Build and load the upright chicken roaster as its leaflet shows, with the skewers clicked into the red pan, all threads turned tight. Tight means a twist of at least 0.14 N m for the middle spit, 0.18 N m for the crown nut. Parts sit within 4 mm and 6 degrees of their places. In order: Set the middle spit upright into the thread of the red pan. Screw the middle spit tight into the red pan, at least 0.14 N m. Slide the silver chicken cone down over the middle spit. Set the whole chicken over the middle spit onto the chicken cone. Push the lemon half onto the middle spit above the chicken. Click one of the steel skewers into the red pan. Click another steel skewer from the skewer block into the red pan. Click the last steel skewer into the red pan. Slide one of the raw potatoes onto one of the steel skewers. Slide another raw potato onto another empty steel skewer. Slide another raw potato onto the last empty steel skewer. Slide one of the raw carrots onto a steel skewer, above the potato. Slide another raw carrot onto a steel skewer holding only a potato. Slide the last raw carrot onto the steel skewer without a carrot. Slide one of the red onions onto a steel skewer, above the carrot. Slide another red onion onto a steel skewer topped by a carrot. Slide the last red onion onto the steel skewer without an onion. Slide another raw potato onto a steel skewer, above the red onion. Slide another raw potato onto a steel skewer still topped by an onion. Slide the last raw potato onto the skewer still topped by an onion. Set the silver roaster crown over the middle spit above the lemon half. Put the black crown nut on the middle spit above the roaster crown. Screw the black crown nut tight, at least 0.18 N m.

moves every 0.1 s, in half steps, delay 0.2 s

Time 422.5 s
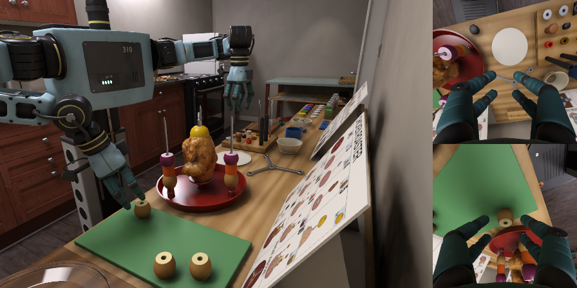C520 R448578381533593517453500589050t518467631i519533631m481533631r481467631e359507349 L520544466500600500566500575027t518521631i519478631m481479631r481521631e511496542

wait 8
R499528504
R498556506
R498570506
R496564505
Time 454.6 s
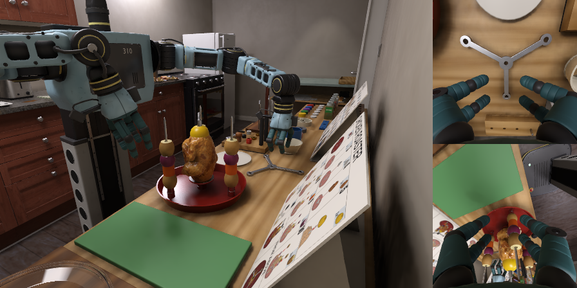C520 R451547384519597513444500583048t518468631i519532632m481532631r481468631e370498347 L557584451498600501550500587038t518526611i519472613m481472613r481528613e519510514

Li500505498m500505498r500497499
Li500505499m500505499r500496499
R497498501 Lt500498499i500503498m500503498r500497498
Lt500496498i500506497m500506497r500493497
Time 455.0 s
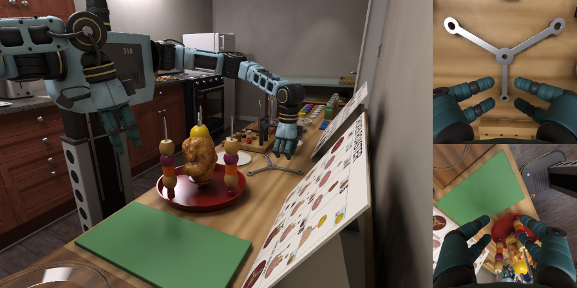C520 R449545381515598509449500586048t518468631i519532632m481532632r481468631e370497347 L559587450500600501549500587024t518519609i519479609m481479609r481522609e519512512

Lt501500500i500501500m500501500r500499500
Lt500501501
Lt500502501
hold
hold
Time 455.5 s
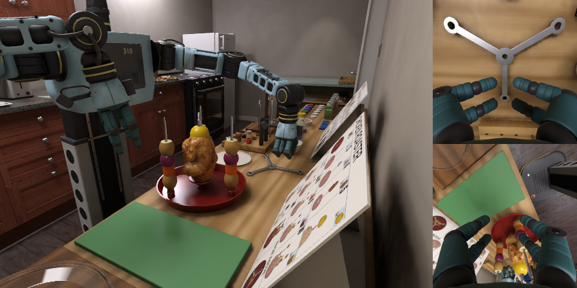C520 R449545381515598509449500586048t518468631i519532632m481532632r481468631e370497347 L559587450500600501549499587021t518519609i519481609m481481609r481519609e519512512

L500534500498498499500
L500566500
L499580502
L499566502
L499540502
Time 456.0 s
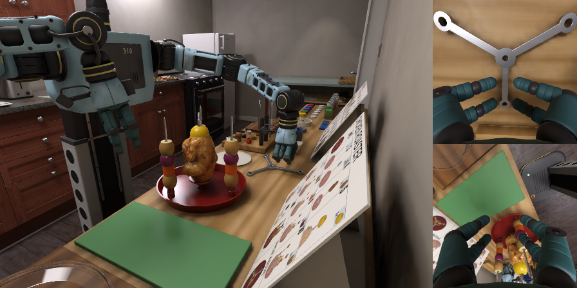C520 R449545381515598509449500586048t518468631i519532632m481532632r481468631e370497347 L560596450500600500549500587021t518519609i519481609m481481609r481519609e518516510

hold
L497504501
hold
hold
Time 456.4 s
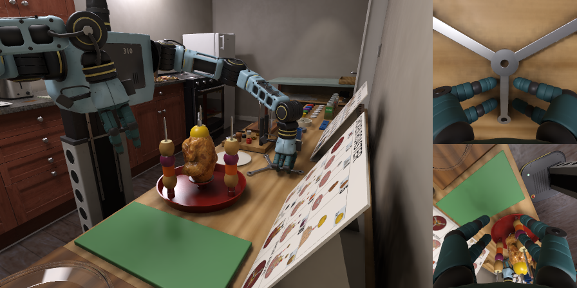C520 R449545381515598509449500586048t518468631i519532632m481532632r481468631e370497347 L560601450500600500549500587021t518519609i519481609m481481609r481519609e517518508

Lt500496500i500504500m500505500r500495500
hold
Lt500496500i500504500
Lt500496501i500504501m500504501r500496501
Lt500496501i500504501m500504501r500496501
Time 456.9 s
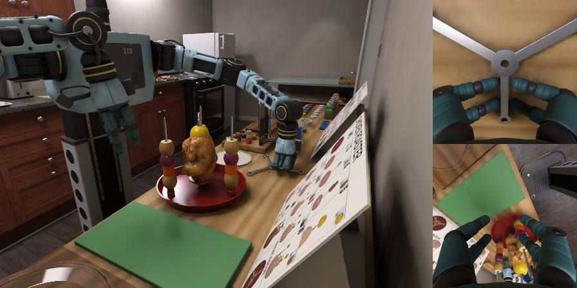C520 R449545381515598509449500586048t518468631i519532632m481532632r481468631e371497347 L560601450500600500549500587014t518515608i519485608m481485608r481515608e517518508

Lt500496501i500504501m500505501r500495501
Lt500499499i500501499m500502499r500498499
Lt500497496i500506495m500506495r500494495
Lt500494494i500510491m500510491r500490491
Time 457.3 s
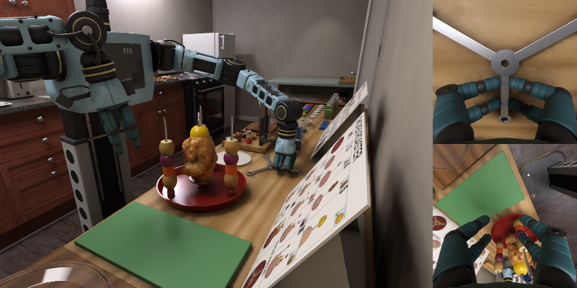C520 R449545381515598509449500586048t518468631i519532632m481532632r481468631e371497347 L560601450501600500549500587009t519512610i519487610m481488610r481512610e517518508

Lt500493495i500511492m500511492r500489492
Lr500490493
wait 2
L496478501
L492456499e504476512
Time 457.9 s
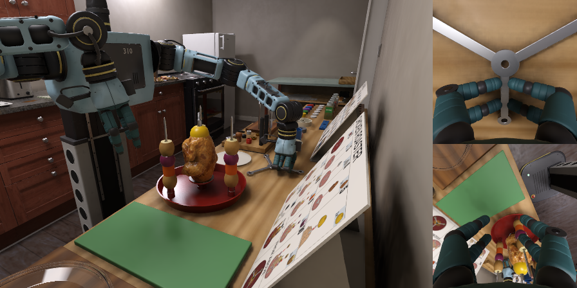C520 R449545381515598509449500586048t518468631i519532632m481532632r481468631e370497347 L560601450500600500549500587006t519511607i519489608m481489608r481511608e517518508

L481428493e505462521
L467408490e509456522
L451388483499500502500e505454527
L438374478e504452525
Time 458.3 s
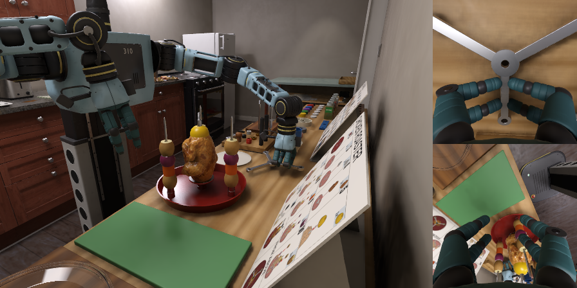C520 R449545381515599509449500586048t518468631i519532632m481532632r481468631e370497347 L558594450501600499549500587006t519511608i519489608m481489608r481511608e518513512

L431362473e503450516
L425358473e504448508
L423354471e501450503
L421356472e500450494
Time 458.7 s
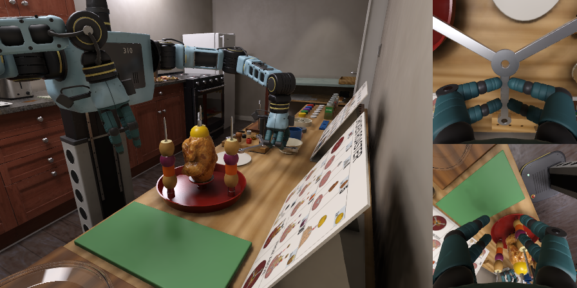C520 R449544381515598509449500586048t518468631i519532632m481532632r481468631e370497347 L548572446501600499548501587006t519511608i519489608m481489608r481511608e519504517

L418358469e499448485
L408368467e499452474
L391386459e498456463
L374412453e497460448
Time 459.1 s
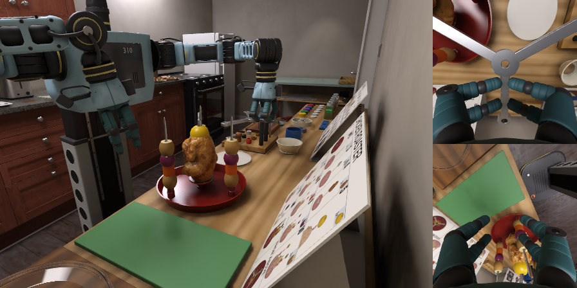C520 R449545381515599509449500586048t518468631i519532632m481532632r481468631e371497347 L535548440501600499548501588006t519511608i519489608m481489608r481511608e519496516

L360444446e497468437
L356470445e495476430
L369488451501500503500e493484430
L393496462e493490442
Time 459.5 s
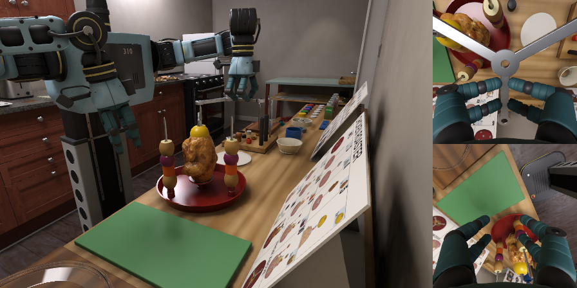C520 R449545381515599509449500586048t518468631i519532632m481532632r481468631e371497347 L514534432501600499548500588006t519511608i519489608m481489608r481511608e518490507

L428498475
L458498487
L480498495
hold
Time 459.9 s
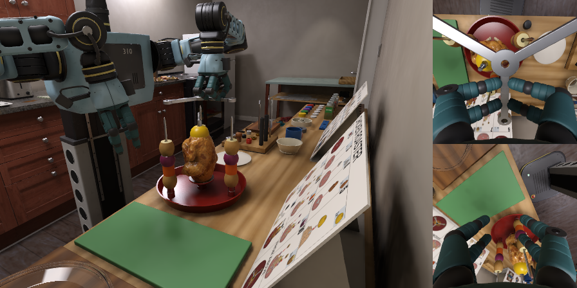C520 R449545381515598509449500586048t518468631i519532632m481532632r481468631e371497347 L497534426501600500548500588006t519511608i519489608m481489608r481511608e517488499

hold
hold
hold
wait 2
L501502496
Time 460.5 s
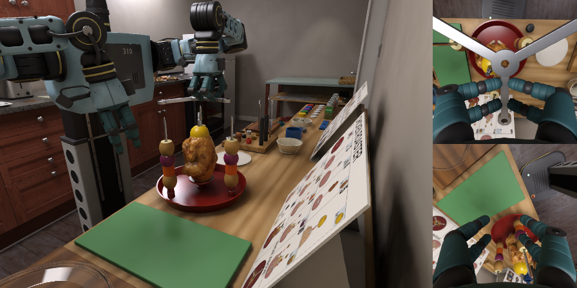C520 R449545381515598509449500586048t518468631i519532632m481532632r481468631e371497347 L495534425500600500548500588006t519511608i519489608m481489608r481511608e517488498

L502504488
L506508477
L508510467
L510510461
L510510461
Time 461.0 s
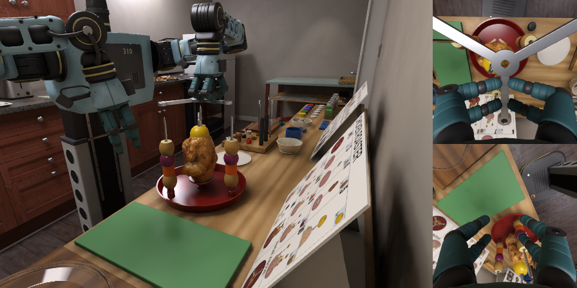C520 R449545381515598509449500586048t518468631i519532632m481532632r481468631e371497347 L496535422500600500548500588006t519511608i519489608m481489608r481511608e516489495

L508508467500502500500
L506508477
L502508488
L501508496
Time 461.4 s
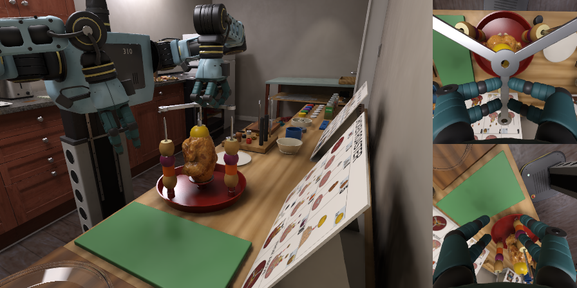C520 R449545381515598509449500586048t518468631i519532632m481532632r481468631e371497347 L498537415499600500549500587006t519511608i519489608m481489608r481511608e515490489

L499510502
L499510502
L499510504
L499508502
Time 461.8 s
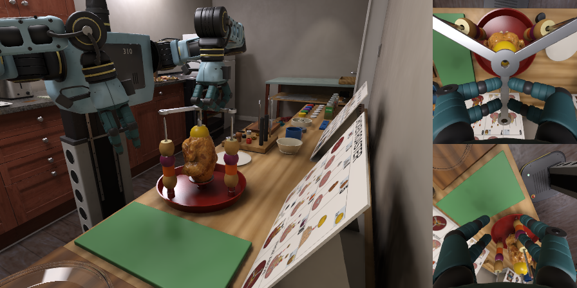C520 R449545381515598509449500586048t518468631i519532632m481532632r481468631e371497347 L498539414500600500549500587006t519511608i519489608m481489608r481511608e515491489

L499508504
L499508502
L499508504
L499508502
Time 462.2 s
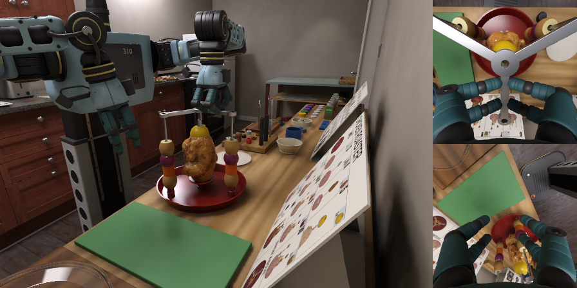C520 R449545381515598509449500586048t518468631i519532632m481532632r481468631e371497347 L498540414500600500549500587006t519511608i519489608m481489608r481511608e515491489

hold
hold
hold
hold
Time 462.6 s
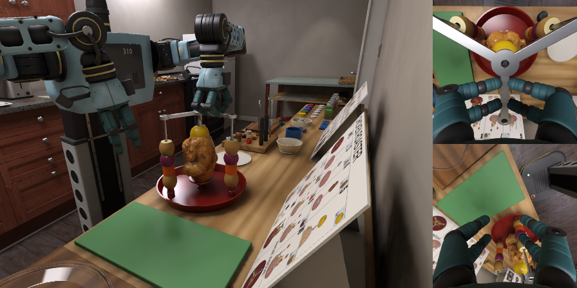C520 R449545381515598509449500586048t518468631i519532632m481532632r481468631e371497347 L498542414500600500549500587006t519511608i519489608m481489608r481511608e515492489

L499514504
L499528504
L499528504
hold
hold
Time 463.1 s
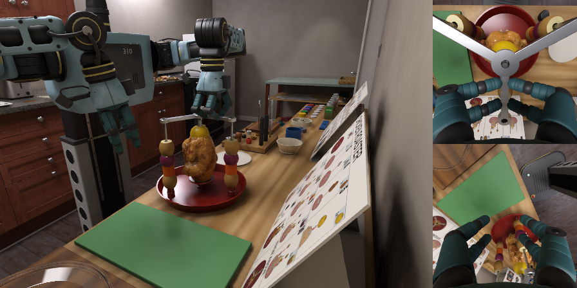C520 R449545381515598509449500586048t518468631i519532632m481532632r481468631e371497347 L498545414500600500549500587006t519511608i519489608m481489608r481511608e516494489

hold
hold
R497494544500512500500t500503499i500496499m500496499r500504499 Lt500497499i500505497m500505497r500495497
R495486585499526502500t500508499i500488498m500488498r500512498 Lt500500499i500500499m500500501r500500501
R493480627499538502500t500503499i500495499m500495499r500505499 Lt500502500i500498500m500498500r500502500
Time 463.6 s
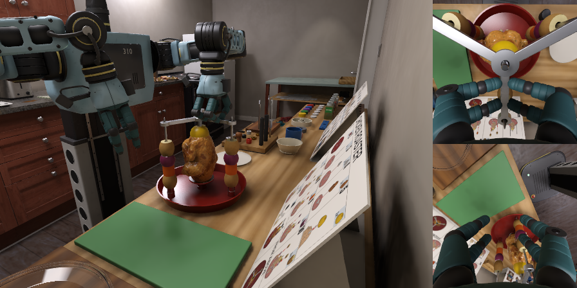C520 R449545381515598509450500586048t518468631i519532632m481532631r481468631e371497347 L498546414500600500549500587006t519511608i519489608m481489608r481511608e516494489

R492476648499546502500t500509498i500486497m500487497r500513497 L501494504t500504499i500496499m500496499r500504499
R492478661499550502500t500498501i500504501m500503501r500496501e635452520 L501472504t500509500i500491500m500491499r500509499e498482499
R495482664501552503500i500505501m500505501e655442540 L504448508t500509501i500491501m500491500r500510500
R506498661501554503500e670442565 L519434530t500506501i500494501m500494501r500506501
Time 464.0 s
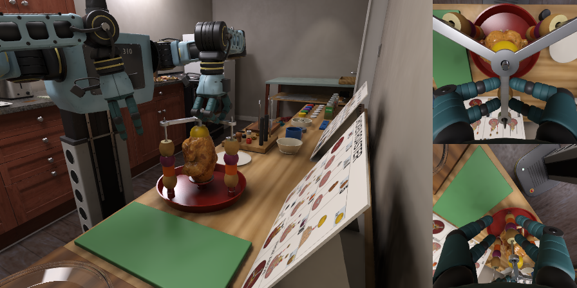C520 R448541401515599504470501595029t518476630i519521630m481522630r481478629e388492348 L498545414500600500549500587013t519515608i519485608m481485608r481514608e516493489

R519518655503554503500e671458586 L538434560t500502501
R540546644503556503500e663480603 L561450592
R557570633503554503500e645500611 L574466615
R569588618503554503500 L582476627
